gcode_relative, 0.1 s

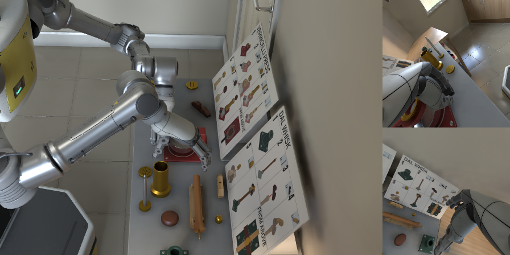R 664 -302 343, 0 0 -100, 100 0 0, 104, tips 9 -10 133, 25 112 135, 7 113 135, -11 113 131. L 531 50 46, -1 0 -100, -16 99 0, 16, tips 16 -35 134, 25 -68 135, 7 -68 135, -12 -67 131. Camera 816 -1324 1397, -9 73 -68, 98 17 5

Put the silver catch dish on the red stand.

T1 G91 G1 X-0.3 Y0.2 Z0.2
T2 G91 G1 X0.0 Y0.0 Z0.0 A0.0 B0.0 C0.0 S1.8
T2 M100 (middle) -0.6 -0.6 1.1
